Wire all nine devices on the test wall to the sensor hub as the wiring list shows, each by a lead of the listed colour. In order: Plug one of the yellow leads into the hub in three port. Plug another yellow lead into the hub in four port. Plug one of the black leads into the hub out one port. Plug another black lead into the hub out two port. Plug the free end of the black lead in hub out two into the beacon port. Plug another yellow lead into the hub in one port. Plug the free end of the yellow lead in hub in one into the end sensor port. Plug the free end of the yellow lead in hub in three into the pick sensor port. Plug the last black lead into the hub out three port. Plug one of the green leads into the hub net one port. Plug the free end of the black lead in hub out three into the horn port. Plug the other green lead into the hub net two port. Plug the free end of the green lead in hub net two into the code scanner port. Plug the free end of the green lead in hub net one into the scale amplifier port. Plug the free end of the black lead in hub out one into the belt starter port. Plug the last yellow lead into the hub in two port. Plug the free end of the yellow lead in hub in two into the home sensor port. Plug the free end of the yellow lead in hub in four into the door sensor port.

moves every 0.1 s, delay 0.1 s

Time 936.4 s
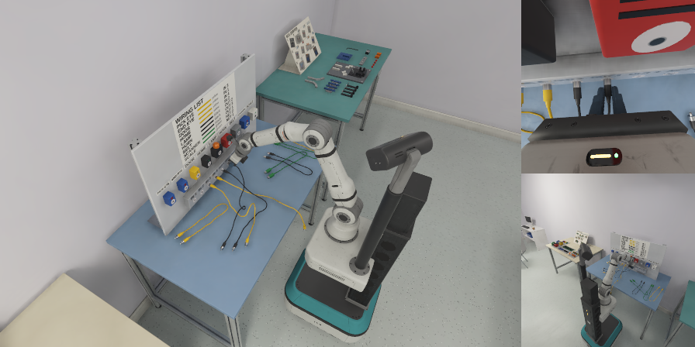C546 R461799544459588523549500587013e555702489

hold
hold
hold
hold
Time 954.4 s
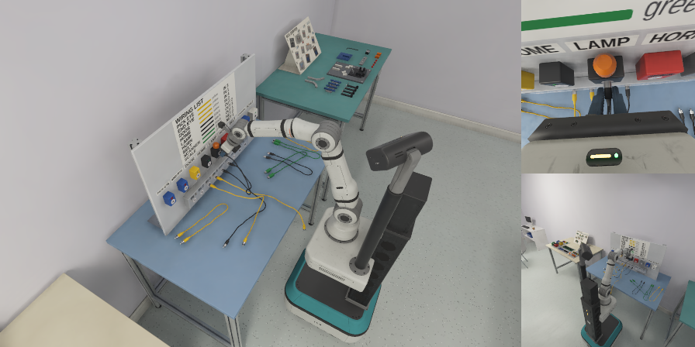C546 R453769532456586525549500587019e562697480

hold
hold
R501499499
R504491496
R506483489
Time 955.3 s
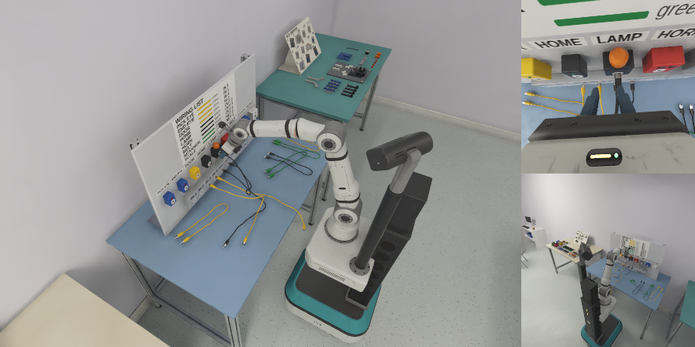C546 R454763522455586524546500589033e566695476

R481521442500486499500
R480522442499484500500
R480521443499482500500
R480521443499481499500
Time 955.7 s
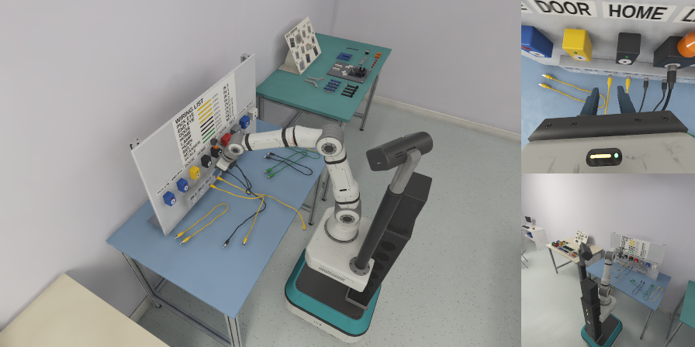C546 R447770499452587515529500596033e563695471

R480522442499481499500
R480522442499480499500
R481521442500479500500
R481521442500479500500
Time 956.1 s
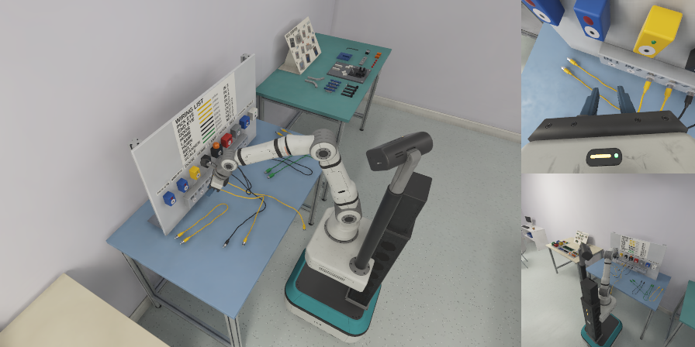C546 R439778476451587502503500600033e556698467

R481521442500480499500
R480522443499481499500
R479525446499482499500
R476529452499483500500
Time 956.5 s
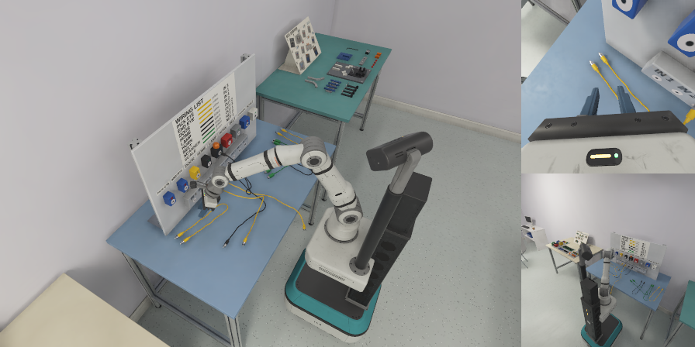C546 R430788450455588487473500596033e543705460

R471537469500484500500
R466542488500486500500
R462539507500490500500
R461530517499493500500
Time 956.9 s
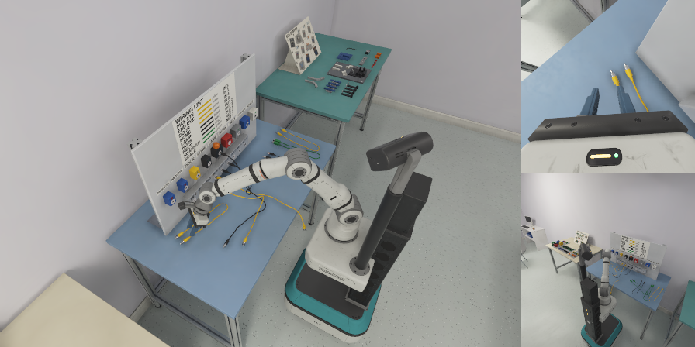C546 R420801439458589479455500589033e532714458

R466517520
R474508517
R485502509500500501500
hold
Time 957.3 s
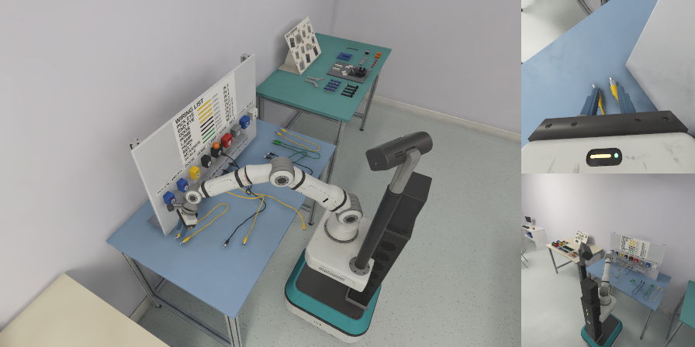C546 R407810445460589476450501586033e519728461

hold
R500499500
hold
hold
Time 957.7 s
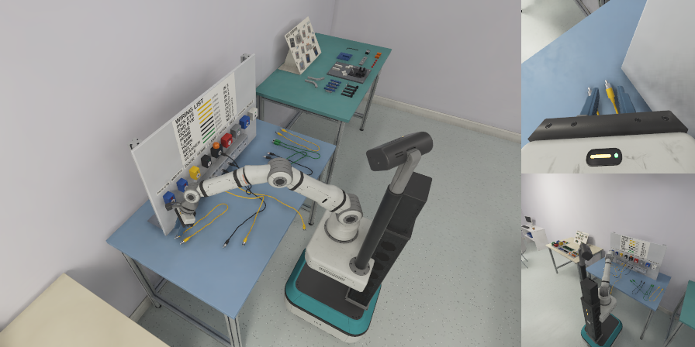C546 R405810446460588476450500586033e518729462

hold
R499507501
R498514501500499500500
R499518501
R499514501
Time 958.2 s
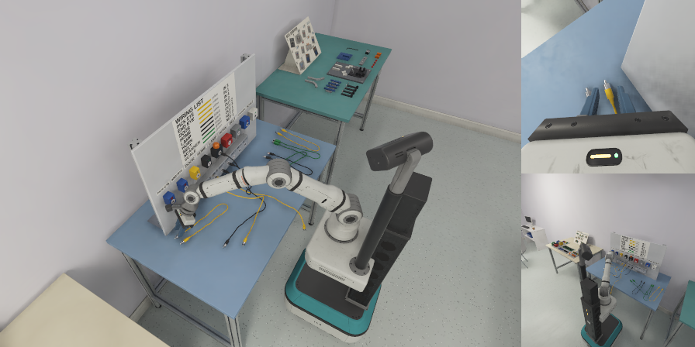C546 R405814447460588476449500586033e516731462

R500510501
R500509500
hold
R501502500
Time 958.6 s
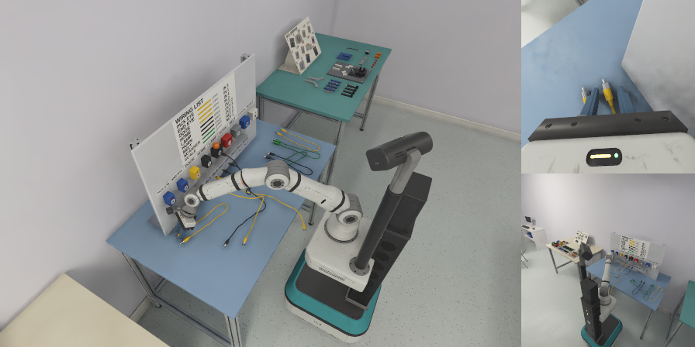C546 R405818447460588476449500586033e516732462

R500500500
hold
R500500500
hold
hold
R500500500500500500467
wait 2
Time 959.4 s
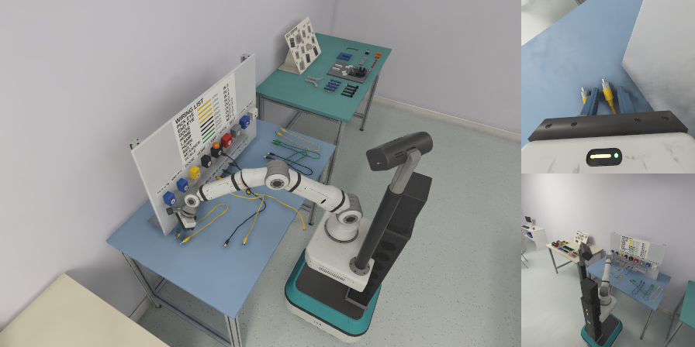C546 R405818447460588476449500586033e515732462

hold
hold
hold
hold
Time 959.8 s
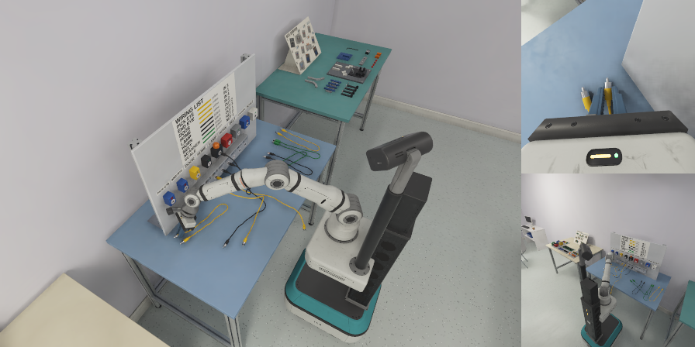C546 R405818447460588476449500586013e515732462

hold
R502494499
R505484497
R514474494501505500500
R526469492501514500500
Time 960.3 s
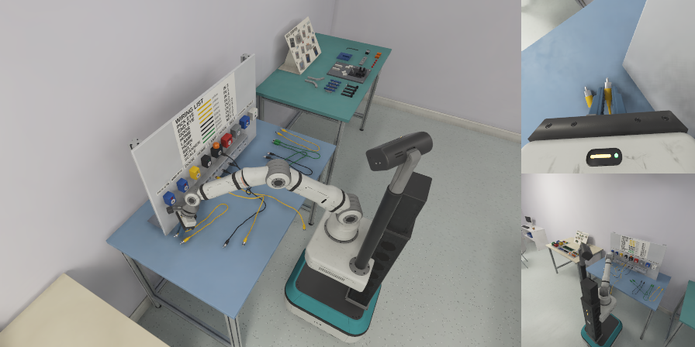C546 R407813446459588477451500587013e518728461

R534469498501523500500
R534473513500528500500
R530479527500531500500
R525482533500532499500
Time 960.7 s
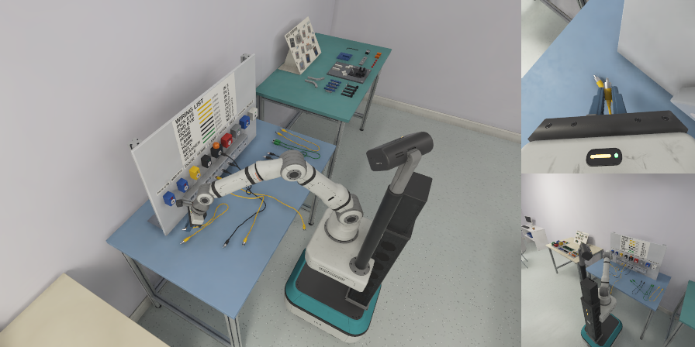C546 R418803448454588490479500598013e530716459

R524482536500533499500
R524483539500534499500
R523486545500533500500
R519491549501531500500
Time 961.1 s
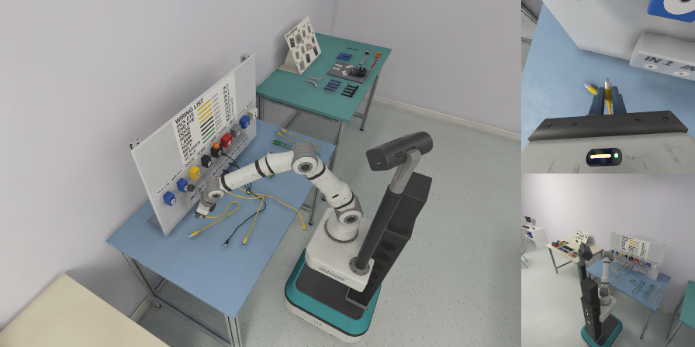C546 R428796463455588511524500597013e540708460

R509501544501523500500
R498510531501513499500
R493512516500504499500
R494508506
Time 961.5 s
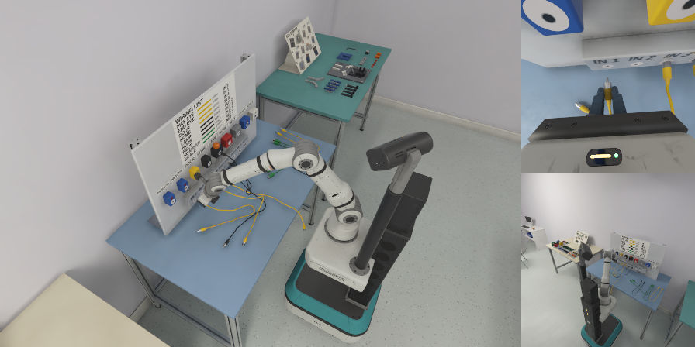C546 R430798478460589523549499587013e539708464

hold
hold
R500500500
hold
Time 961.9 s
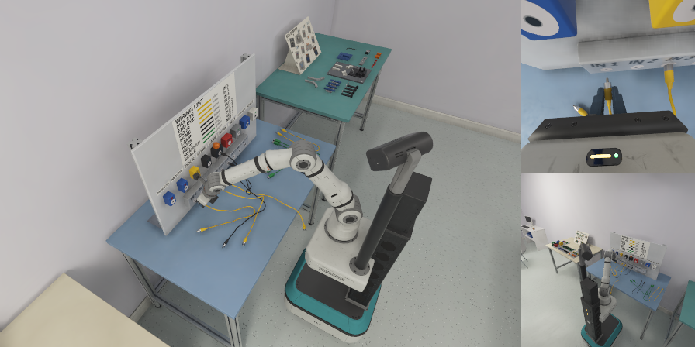C546 R430798478459589523548500588013e539708464

hold
hold
hold
hold
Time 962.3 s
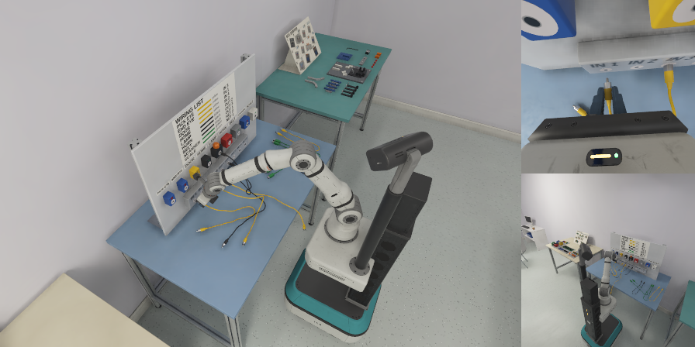C546 R430799479459589523548500588013e539708464

R499499500
R498499501
R496500502
R495501503
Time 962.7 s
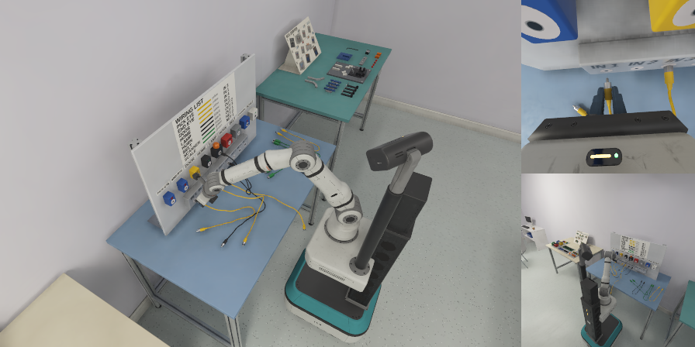C546 R429798479459589523548500588013e538709464

R494500503
R494500503
R495499503
R495500503
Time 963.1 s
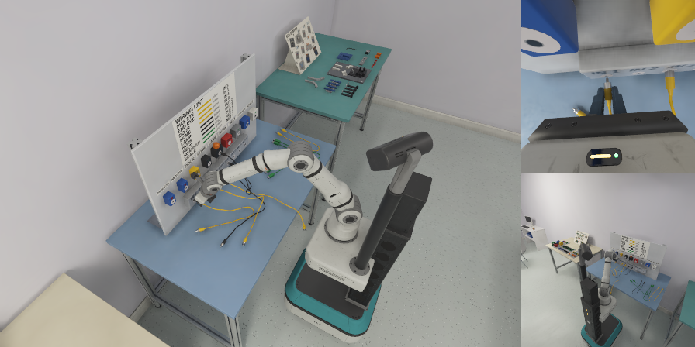C546 R427799480460589523548500588013e537710465

R495499503
R495499503
R494499503
R493499504
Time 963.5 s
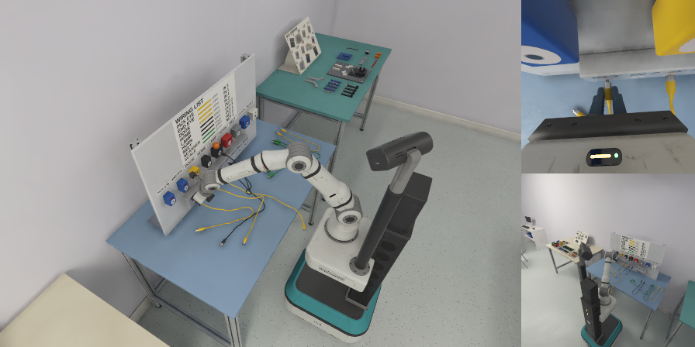C546 R425799481460589522548500588013e535711465

R492499505
R491499505
R491499505501500502500
R499500500500500500500
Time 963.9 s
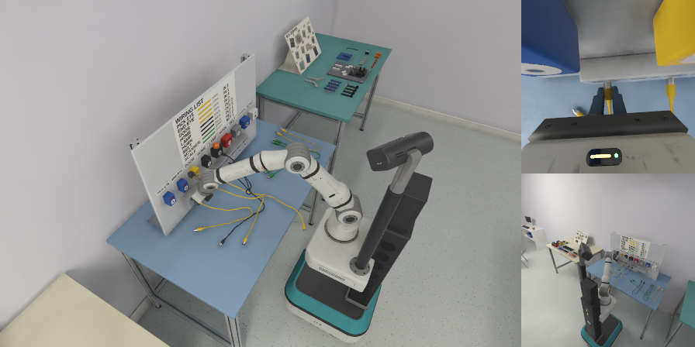C546 R424799481461589522548499588013e534712465

R499500500500500501500
hold
hold
hold
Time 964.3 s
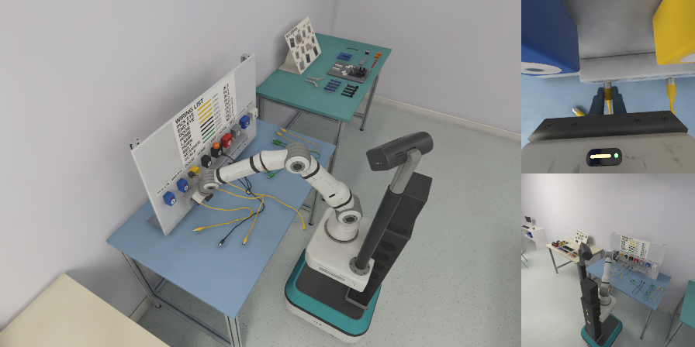C546 R424799481460589522549500587013e534712465

hold
R500499500501500502500
R501499500
R502499499
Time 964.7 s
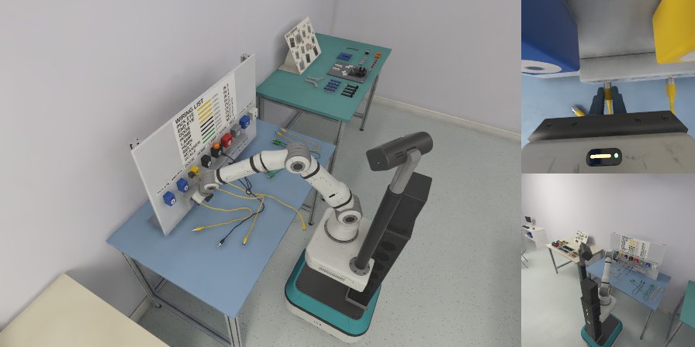C546 R424799481459588523549500587013e534712465

hold
hold
hold
hold
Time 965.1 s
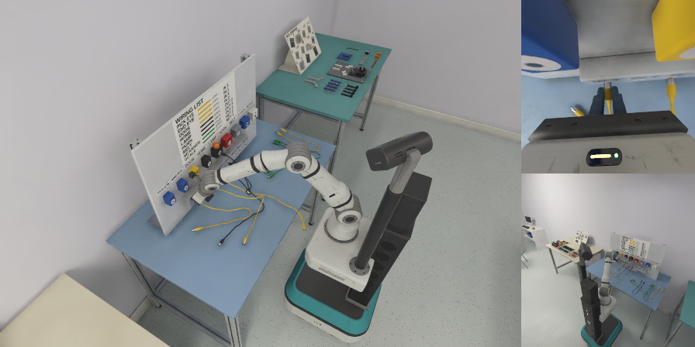C546 R424799481459588523549500587013e535711465

hold
hold
hold
hold
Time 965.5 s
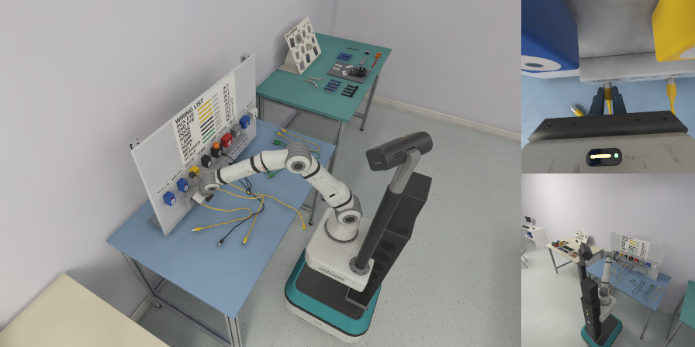C546 R424799481459588523549500587013e535711465

hold
hold
R501499500
hold
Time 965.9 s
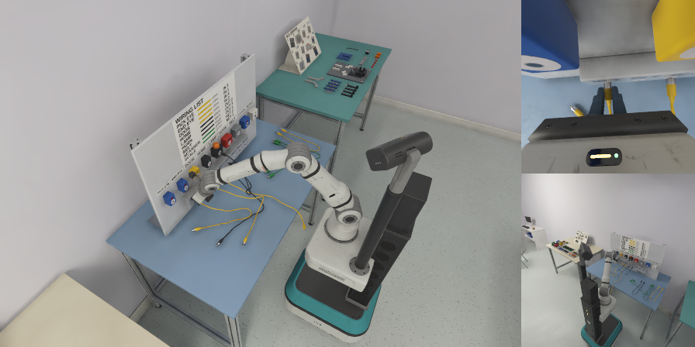C546 R424799481459588523549500587013e535711465

hold
hold
hold
hold
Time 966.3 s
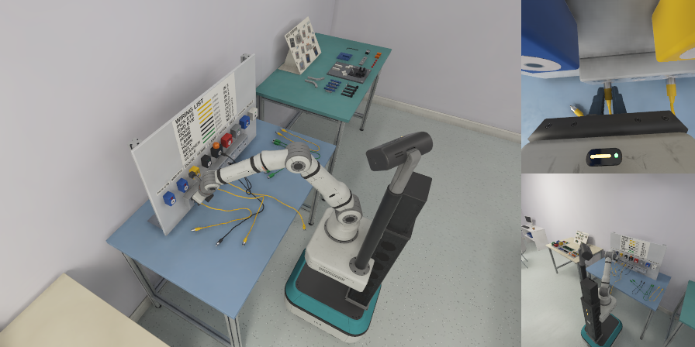C546 R424799481459588523548500587013e535711465

hold
hold
hold
R500499500500500500515
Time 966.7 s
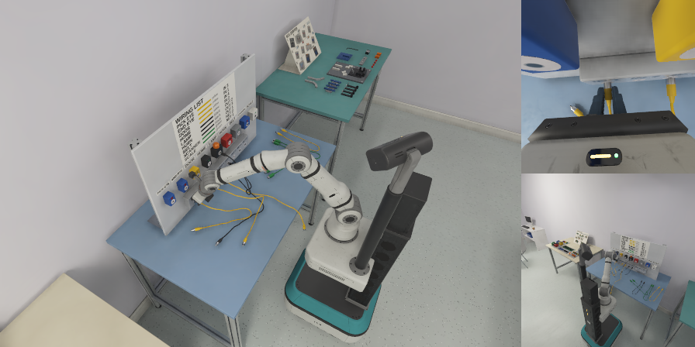C546 R424799481459588523548500587013e535711465

R500499500500500500514
hold
hold
R503495498
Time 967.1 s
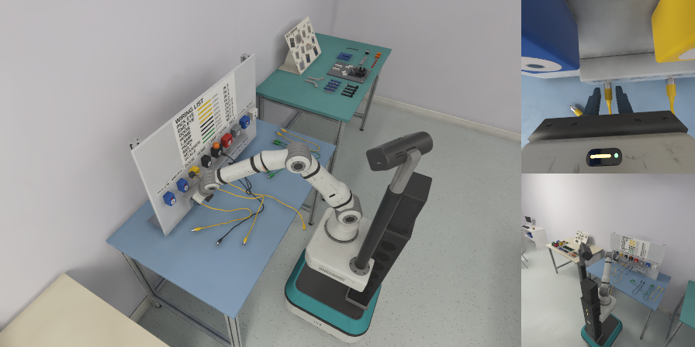C546 R424799481459588523548500587027e535711465

R507487494
R509482484500496500500
R508485471500487500500
R503495463500478499500
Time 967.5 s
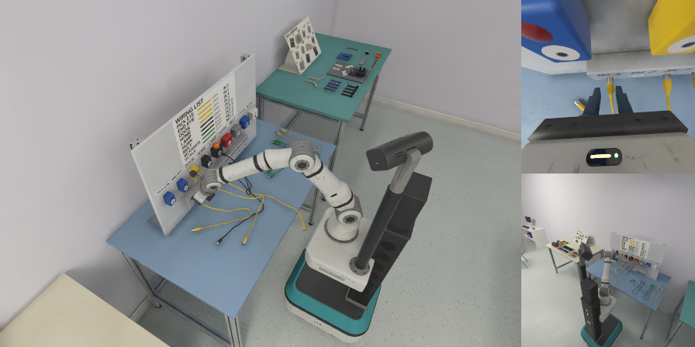C546 R427794477458588522545500589027e538709464

R499505464500471499500
R496513469499469500500
R495516473499469500500
R496517476500471500500
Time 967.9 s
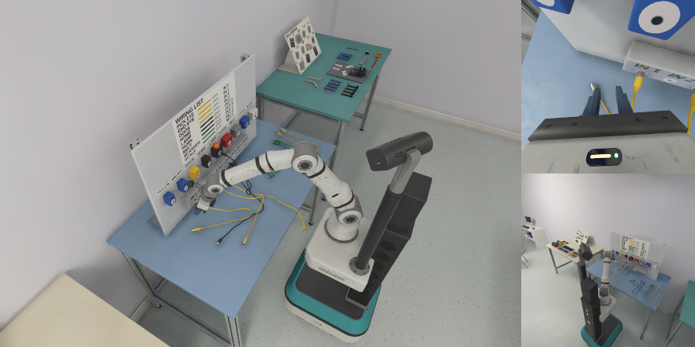C546 R426796464453588504508500600027e540708462

R497519478500472500500
R498521482500478500500
R499522489499486500500
R499517494500493500500
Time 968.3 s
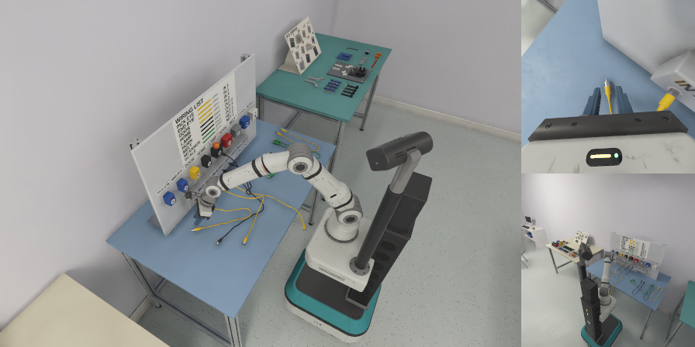C546 R425804456455589489475499597027e536710463

R500509498500497500500
R500502499
hold
hold
R499509501
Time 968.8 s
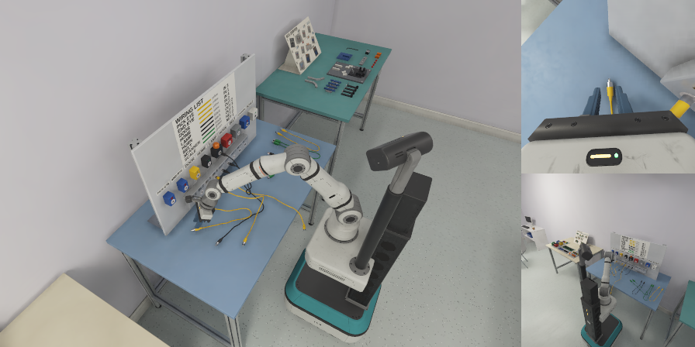C546 R425807455456589487470500596027e534712463

R499518501499499500500
R499523501
R499520501
R499514500500500501500
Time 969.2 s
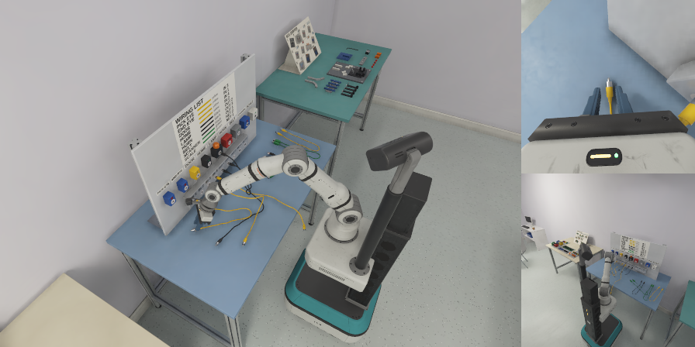C546 R425813455456589485470501595027e531714463

R500511500
R500506500
hold
R500501500
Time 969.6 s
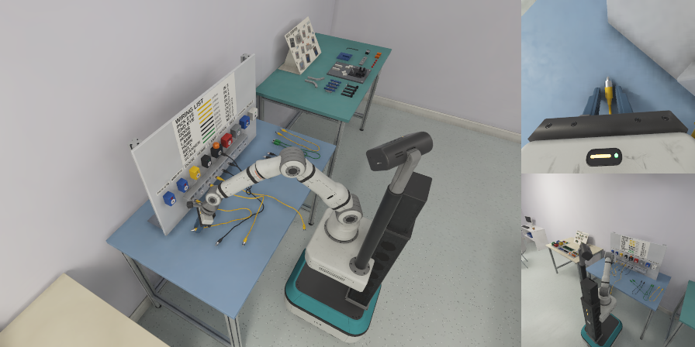C546 R424818455455588485470500595027e530716463

hold
hold
R500499500500500500473
hold
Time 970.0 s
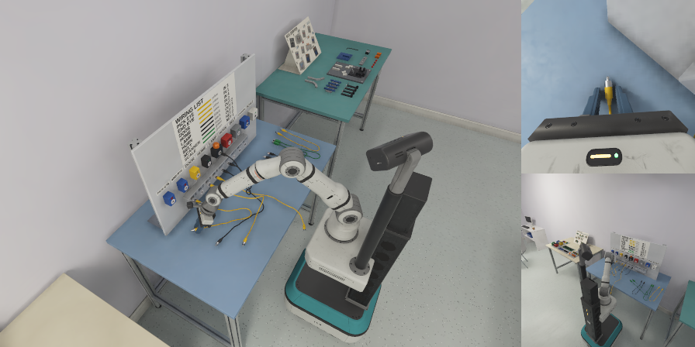C546 R424818455455588485470500595027e529716463

hold
hold
hold
hold
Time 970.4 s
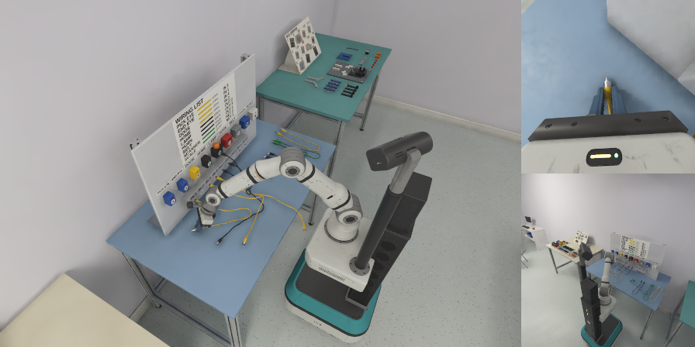C546 R424818455455588485470500595013e529716463

R500495500
R501486500
R502473502500504500500
R504462504500510500500
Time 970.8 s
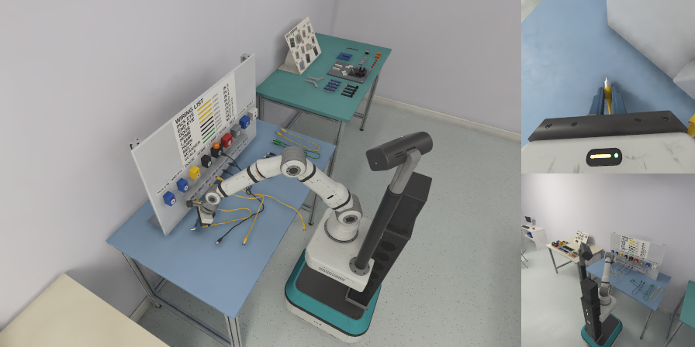C546 R424815455455588486470500595013e530715463

R505456506501516500500
R507455507501521500500
R508457509500524500500
R510457511500527500500
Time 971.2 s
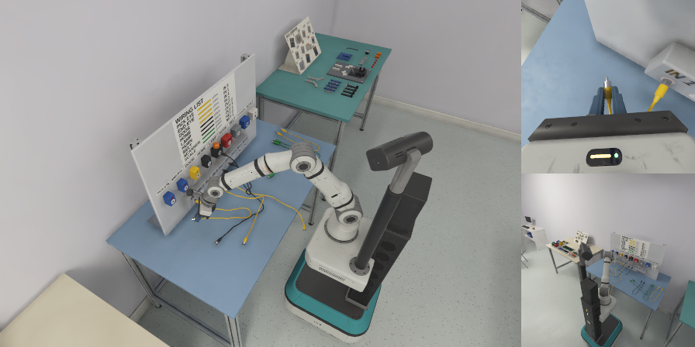C546 R427796458453588499497500600013e541707461

R512455514500529500500
R513451515500530500500
R508451518500528499500
R499455522500523499500
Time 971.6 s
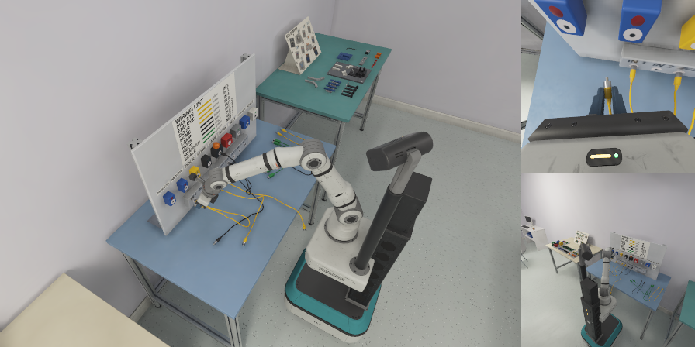C546 R431779463455588515532500595013e547703460

R489469521500516500500
R484485517
R485496511
R491500505
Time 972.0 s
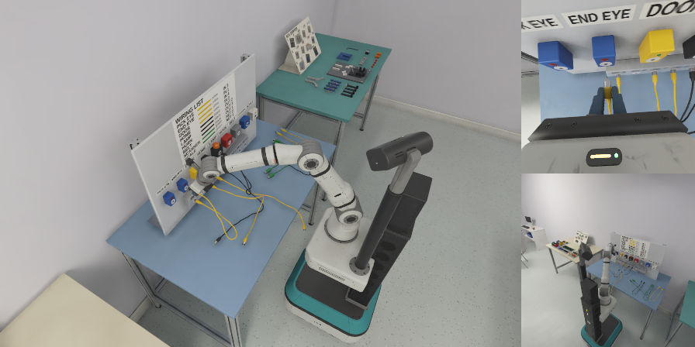C546 R426769471459588523549500587013e543705461

R497499501
hold
hold
hold
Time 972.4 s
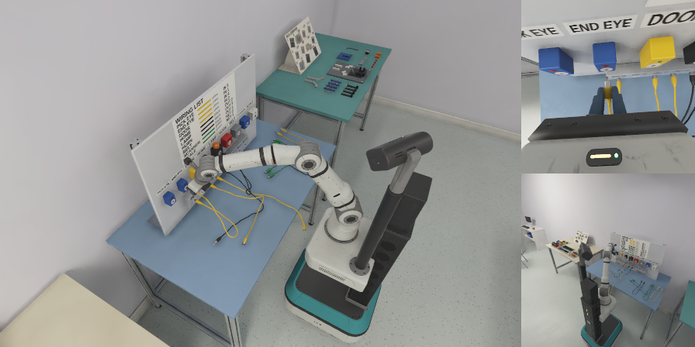C546 R426768471459588523548500587013e543706461

hold
hold
hold
hold
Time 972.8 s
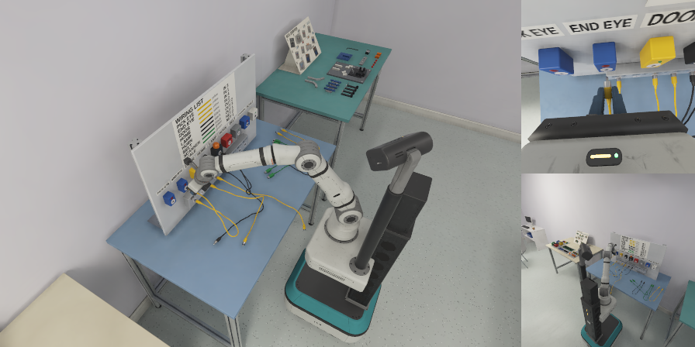C546 R426768471459588523548500588013e543706461

R500500501
R498500502
R496500503
R494500503
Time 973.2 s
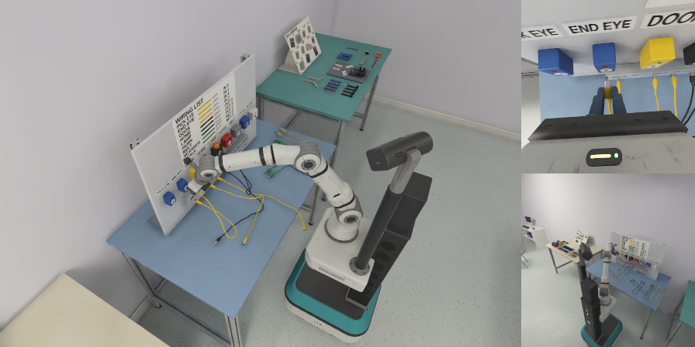C546 R425769472459588523548500588013e542706461

R494500503
R495499503
R496500503
R495500503
